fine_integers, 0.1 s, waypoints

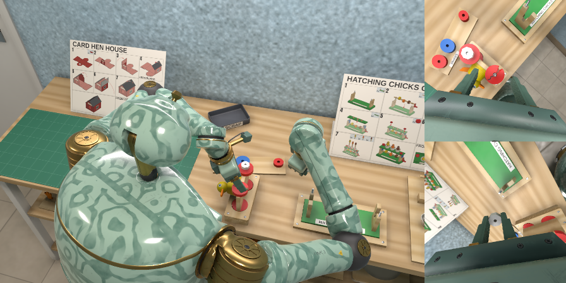R 530 -140 985, 34 7 -94, -94 6 -34, 25. L 391 10 948, 29 -21 -93, -59 -81 0, 72. Base. Camera -206 -477 1913, 50 49 -72, 66 -75 -5
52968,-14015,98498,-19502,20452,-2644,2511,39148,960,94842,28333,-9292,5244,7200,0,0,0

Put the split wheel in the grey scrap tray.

53031,-14107,98454,-19638,20444,-2539,0,39375,624,91507,28334,-9296,5243,7200,28,38,-5
